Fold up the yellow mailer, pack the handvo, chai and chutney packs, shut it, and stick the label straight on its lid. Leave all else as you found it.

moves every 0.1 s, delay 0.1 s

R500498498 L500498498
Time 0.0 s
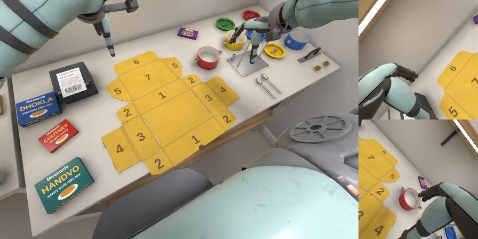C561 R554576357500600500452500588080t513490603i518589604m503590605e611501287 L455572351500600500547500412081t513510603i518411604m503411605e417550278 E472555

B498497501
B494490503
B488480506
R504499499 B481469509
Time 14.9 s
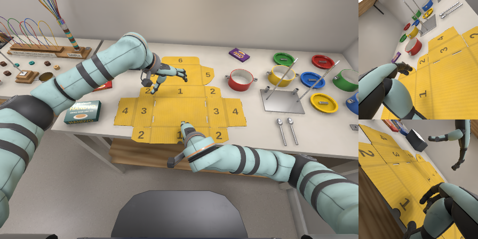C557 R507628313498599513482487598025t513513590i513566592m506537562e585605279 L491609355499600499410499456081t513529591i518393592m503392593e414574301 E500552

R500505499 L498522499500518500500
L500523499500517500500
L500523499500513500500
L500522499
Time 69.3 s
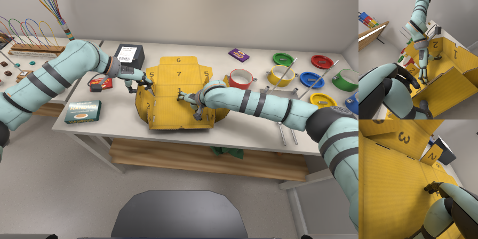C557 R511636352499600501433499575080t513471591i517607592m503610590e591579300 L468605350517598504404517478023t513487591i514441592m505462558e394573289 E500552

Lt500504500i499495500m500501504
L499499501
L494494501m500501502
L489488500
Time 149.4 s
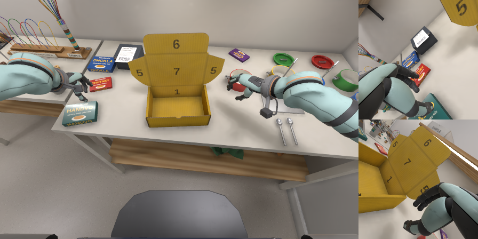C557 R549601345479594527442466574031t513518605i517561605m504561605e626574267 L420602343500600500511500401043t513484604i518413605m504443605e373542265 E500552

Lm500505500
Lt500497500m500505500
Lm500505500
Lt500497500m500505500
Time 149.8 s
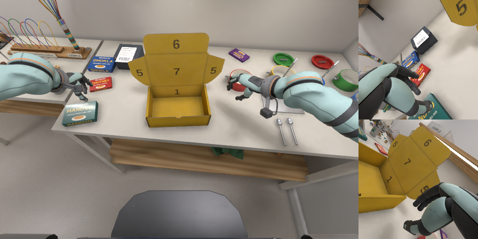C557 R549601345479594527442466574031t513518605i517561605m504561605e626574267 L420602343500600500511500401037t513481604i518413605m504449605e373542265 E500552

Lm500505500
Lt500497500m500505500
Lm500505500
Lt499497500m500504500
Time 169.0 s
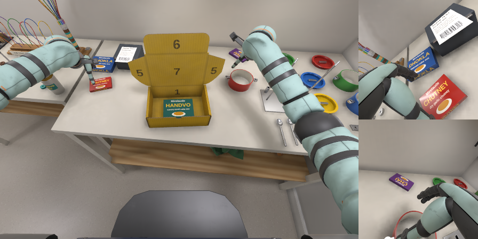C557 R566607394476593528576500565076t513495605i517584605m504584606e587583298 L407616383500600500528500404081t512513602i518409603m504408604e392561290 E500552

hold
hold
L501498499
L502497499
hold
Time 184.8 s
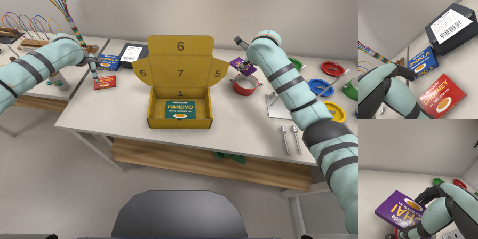C557 R569606388478593530579500561055t513504605i518572606m504572605e592585295 L411616386500600500524500403081t512513602i518409603m504408604e394562292 E500552

hold
hold
hold
hold
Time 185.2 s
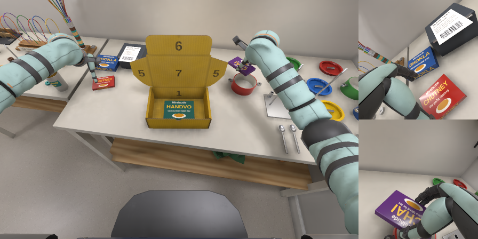C557 R568606388477593530579499561055t513504605i518572606m504572605e592585295 L410616386500600500524500403081t512513602i518409603m504408604e394562292 E500552

hold
R500498499 L501498498
hold
hold
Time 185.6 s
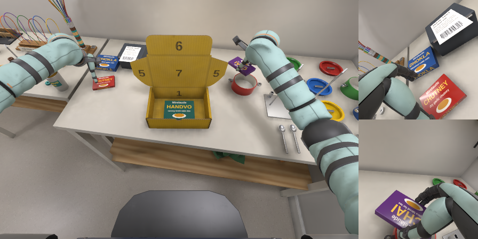C557 R568606388477593530579499561055t513504605i518572606m504572605e592585295 L410616386500600500524500403081t512513602i518409603m504408604e394562292 E500552

R500498495
R500496476
R501495456
R502494447500498500500
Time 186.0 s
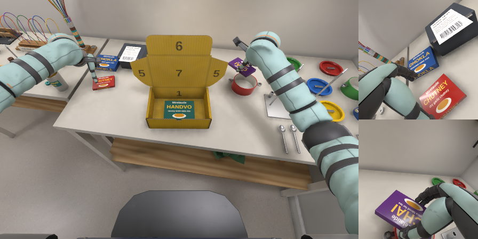C557 R568606381477593530579499561055t513504605i518572606m504572605e596590288 L410616385500600500524500403081t512513602i518409603m504408604e394562291 E500552

R501495446500496500500e519517468
R498495446499490500500e523511467
R494495448499484500500e525507466
R483496453499481500500e518505472
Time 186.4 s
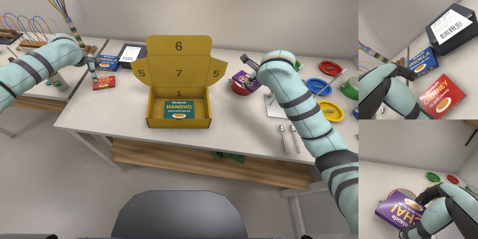C557 R568604358474593528572499570055t513504605i518572606m504572605e605596274 L410616386500600500524500403081t512513602i518409603m504408604e394562292 E500552

R471497460499481500500e509504483
R460498472499481500500
R452499484499480500500
R448499494499480501500
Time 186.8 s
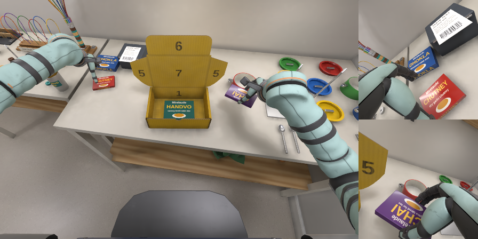C557 R554603344468593519549499587055t513504605i518572606m504572605e605598271 L410616386500600500524500403081t512513602i518409603m504408604e394562293 E500552

R447499499499480501500
R447499500500480500500
R447499501500481500500
R448501502500481501500
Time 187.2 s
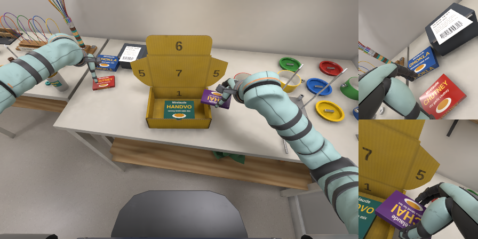C557 R530604342464593508521500598055t513504605i518572606m504572605e595598280 L410616386500600500524500403081t512513602i518409603m504408604e394562292 E500552

R448503503500481501500
R449508505500487501500
R453512506
R472508504
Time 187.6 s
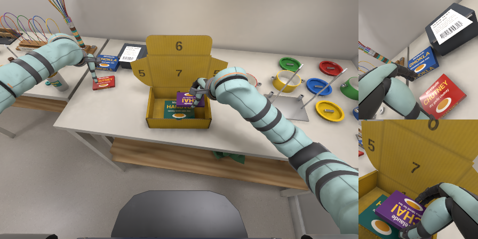C557 R508607344463593499500501600055t513504605i518572606m504572605e582599288 L410616386500600500524500403081t512513602i518409603m504408604e394562292 E500552

R490502500
hold
hold
hold
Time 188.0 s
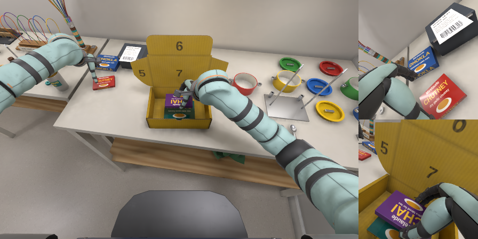C557 R503609344462593500500500600055t513504605i518572606m504572605e580599288 L410616386500600500524500403081t512513602i518409603m504408604e394562292 E500552

hold
R501498500
R502498501
hold
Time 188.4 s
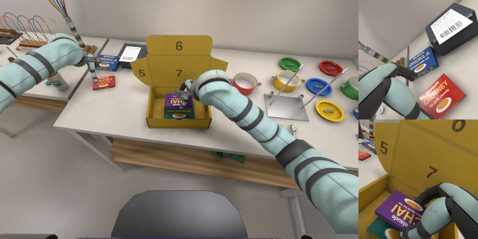C557 R503609345462593500500500600055t513504605i518572606m504572605e580599288 L410616386500600500524500403081t512513602i518409603m504408604e394562292 E500552

hold
hold
R501512503
R500526507
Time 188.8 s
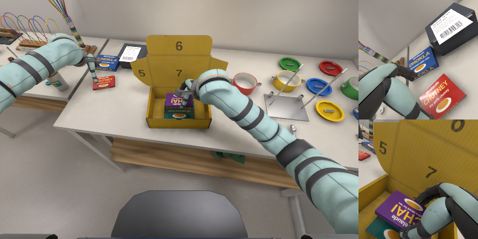C557 R503611346462593500500500600055t513504605i518572606m504572605e580600287 L410616386500600500524500403081t512513602i518409603m504408604e394562292 E500552

R500531505
R500530501
R501522499
R502513499
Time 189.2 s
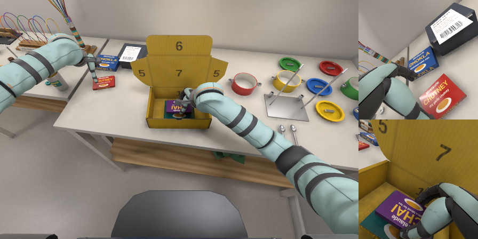C557 R503624347462593500500500600055t513504605i518572606m504572605e580603284 L410616386500600500524500403081t512513602i518409603m504408604e394562292 E500552

R501505499
R501501499
hold
hold
Rt500510500i499495500m500496500
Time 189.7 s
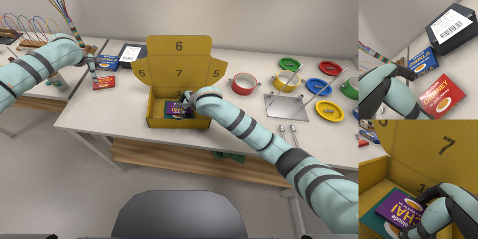C557 R503626348462593500500500600056t513503605i517572606m504572605e581603283 L410616386500600500524500403081t512513602i518409603m504408604e394562292 E500552

Rt500503500i500498500m500499500
Rt500499500i500501500m500501500
Rt500499500i500502500m500502500
Rt500499500i500502500m500503500
Rt500498500i500503500m500504500
Rt500494500i500507500m500509501
Rt499493500i500508500m499512501
Rt499495500m499513501
Rt500499500m498511500
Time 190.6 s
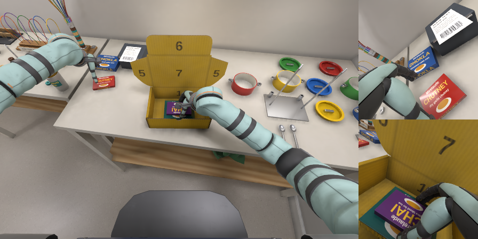C557 R503626348462593500500500600069t513497605i518580606m505577605e581603283 L410616386500600500524500403081t512513602i518409603m504408604e394562292 E500552

Rt500501500m498509500
Rm498506500
R500496499m499499500
R500482499m500496500
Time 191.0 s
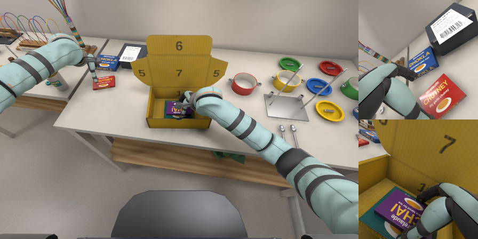C557 R503626347462593500500500600077t513496605i518582606m503589605e580603283 L410616386500600500524500403081t512513602i518409603m504408604e394562292 E500552

R501468498m501495500e500490512
R503462496m501496500
R506462493501499500500
R513467488503496498500
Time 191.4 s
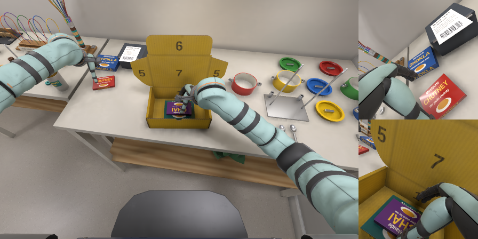C557 R504615347462593500500500600074t513496605i518582606m503584605e581600287 L410616386500600500524500403081t512513602i518409603m504408604e394562292 E500552

R519473484505493497500
R527481486507491495500
R534488491509489494500
R537493495510488494500
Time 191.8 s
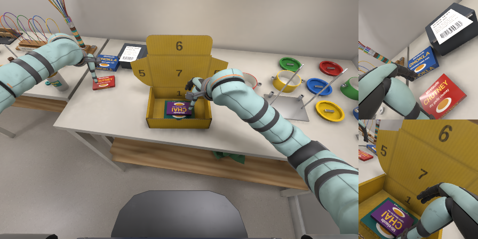C557 R514603341468594505488491599074t513496605i518582606m504583605e593596284 L410616386500600500524500403081t512513602i518409603m504408604e394562292 E500552

R537496496510487494500
R537498497510487494500
R537498497510488494500
R537497497510488494500
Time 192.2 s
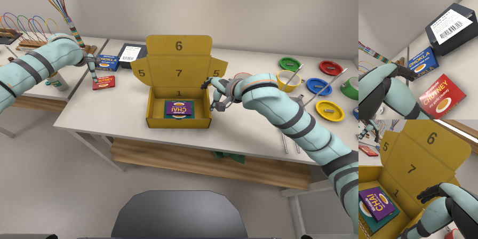C557 R530602341474596514468477592074t513496605i518582606m504583605e610591275 L410616386500600500524500403081t512513602i518409603m504408604e394562292 E500552

R537497498511487494500
R537497498511488494500
R535498497509489494500
R521498498505493496500
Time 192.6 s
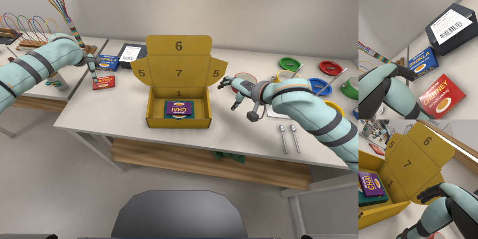C557 R546601341479594526450467580074t513496605i518582606m504583605e623583263 L410616386500600500524500403081t512513602i518409603m504408604e394562292 E500552

R507498499
hold
R499499499500500500500
hold
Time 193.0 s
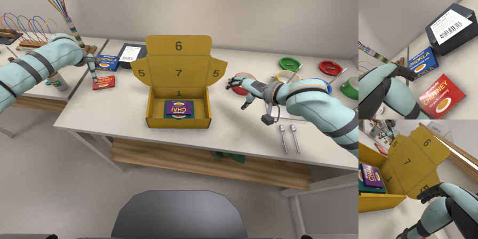C557 R550601341480594527446466577074t513496605i518582606m504583605e625581262 L410616386500600500524500403081t512513602i518409603m504408604e394562292 E500552

L501501499
L501516501
L502531503
L501530504
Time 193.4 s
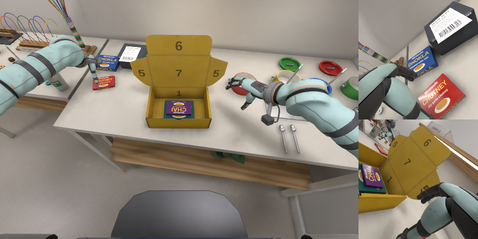C557 R550601341480594528446466577074t513496605i518582606m504583605e625581262 L410621387500600500524500403081t512513602i518409603m504408604e397566294 E500552

L500522504
L499516502
L500511499
L500505498
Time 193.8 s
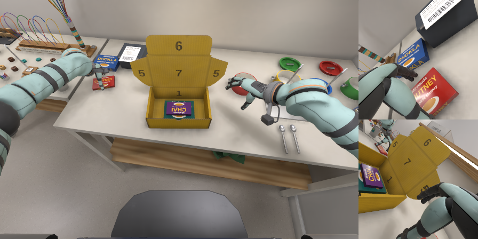C557 R550601340480594527446466577074t513496605i518582606m504583605e625581261 L410631388500600499524499403081t512513602i518409603m504408604e401570295 E500552

hold
hold
hold
Lt500495502i500506502m500506501
hold
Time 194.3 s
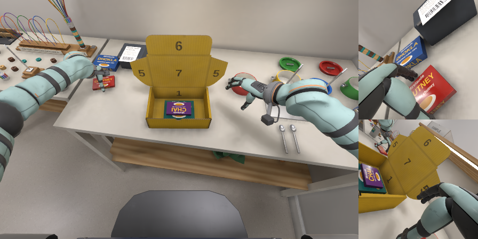C557 R550601341480594527446466577074t513496605i518582606m504583605e625581262 L410633388500600500524500403081t512512602i518410604m504409605e401570295 E500552

L500498499
Lt500497501i500503500m500505500
Li500505500m500505500
Li500505500m500505500
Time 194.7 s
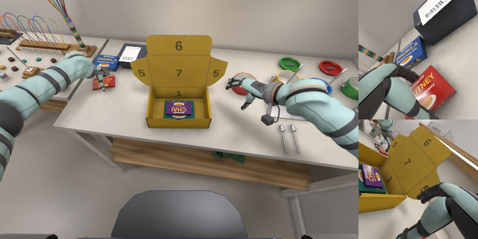C557 R550601341480594527446466577074t513496605i518582606m504583605e625581262 L410632388500600500524500403079t513508604i517417605m504416605e401570295 E500552

Lt500496500i500505500m500505500
Lt500494500i500505500m500505500
Li500505500m500505500
Lt500495500i500505500m500505500
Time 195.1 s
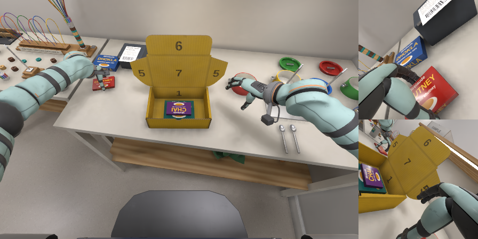C557 R550601341480594527446466577074t513496605i518582606m504583605e625581262 L410632388500600500524500403069t513503604i517422605m504421605e401570295 E500552

Lt500498500i500501500m499500500
Lt500493501i500503500m500501500
Lt500488502i500506501m500502500
Lt500485502i500509501m500504500
Lt500486501m500505500
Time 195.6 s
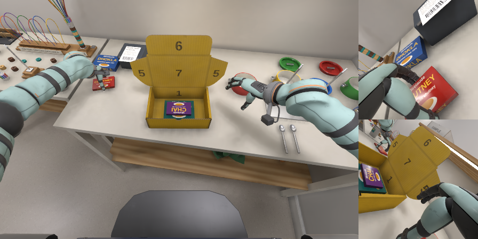C557 R550601341480594527446466577074t513496605i518582606m504583605e625581262 L410632388500600500524500403065t513501605i517423606m503422605e401570295 E500552

hold
Li500509500
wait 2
L500494499
L500490499
L500484499
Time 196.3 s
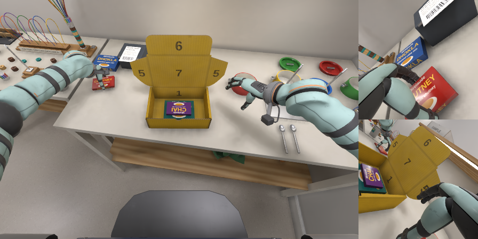C557 R550601341480594527446466577074t513496605i518582606m504583605e625581261 L410631388500600500524500403065t512501605i518424605m503423605e401569295 E500552

L501478498
L504472498
L508468499
L510465499
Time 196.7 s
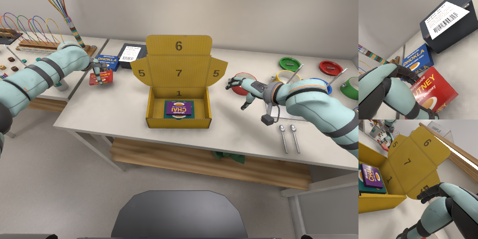C557 R550601341480594527446466577074t513496605i518582606m504583605e625581262 L412620388500600500524500403065t512501605i518424605m503423605e398565294 E500552

L510466499
L506479499
hold
L500498499
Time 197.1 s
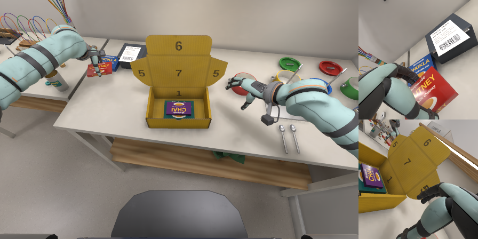C557 R550601341480594528446466577074t513496605i518582606m504583605e625581262 L415611388500600500525500403065t512501605i518424605m503423605e397561295 E500552

hold
L500498498
hold
L506497489e494496496
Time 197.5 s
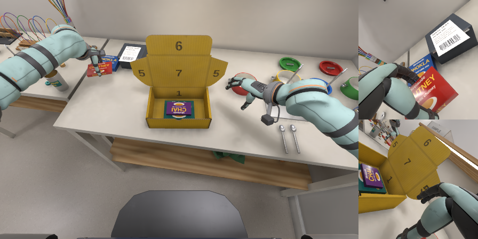C557 R550601341480594527446466577074t513496605i518582606m504583605e625581261 L415611388500600500524500403065t512501605i518424605m503423605e397561295 E500552

L517494473
L524492461
L527491457
L528492456500501499500
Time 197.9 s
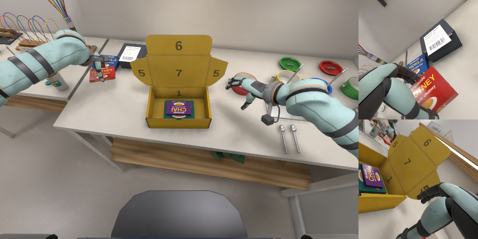C557 R550601340480594527446466577074t513496605i518582606m504583605e625581261 L423609376500600500524501403065t512501605i518424605m503423605e391559290 E500552

L527492458499503499500
L527492458499504500500
L528492458499505500500t502487501i499509500
L530492459499505500500
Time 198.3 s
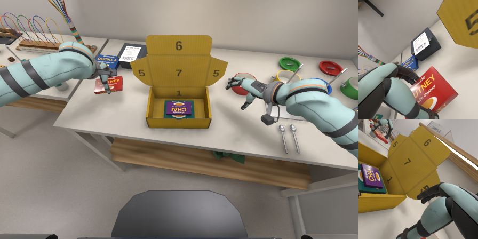C557 R550601341480594527446466577074t513496605i518582606m504583605e625581262 L436606356500600501519501402065t512501605i517424605m503423605e384556283 E500552

L534493462499505500500
L539494469499504500500
L544495477499504499500
L547496485499505499500t499487501
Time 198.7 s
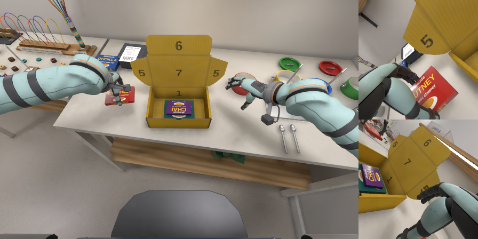C557 R550601341480594528446466577074t513496605i518582606m504583605e625581262 L453604344500600500513500401065t514501605i517424605m503423605e388558288 E500552

L549498491500505500500
L550499496500504500500
L550499499500505500500
L549500500500505500500
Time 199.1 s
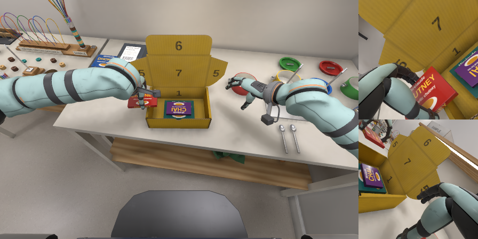C557 R550601341480594527446466577074t513496605i518582606m504583605e624581262 L475604342500600500505500400065t513501605i517424605m503423605e403561300 E500552

L549501501500504499500
L548506503500503499500
L546511506
L534511505
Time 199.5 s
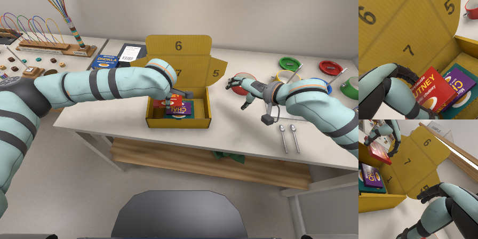C557 R550601341480594527446466577074t513496605i518582606m504583605e624581262 L496607344500600500501500400065t513501605i517424605m503423605e422565307 E500552

L515505502
hold
hold
hold
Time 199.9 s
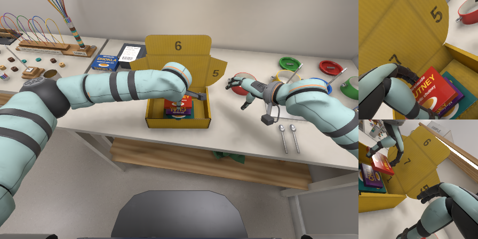C557 R550601341480594527446466577074t513496605i518582606m504583605e624581262 L500609345500600500501500400065t513501605i517424605m503423605e426566308 E500552

hold
hold
L499498499
L498498499
